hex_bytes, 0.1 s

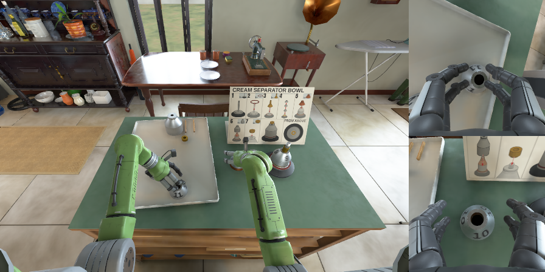R 164 636 488, -3 71 71, 100 0 4, 110, tips 19 -63 147, 18 63 147, -18 62 147, -18 -63 147. L -111 626 350, 52 86 -1, 34 -21 -92, 30, tips 18 23 146, 18 -23 147, -18 -23 147, -18 23 147. Base. Camera 692, 0 72 70, 100 0 0

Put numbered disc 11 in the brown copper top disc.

7D380082C8008008003E78008008008007B38008007C080080084D8007FB7C6847800800800D72800800800800800800800800800800800800800800800
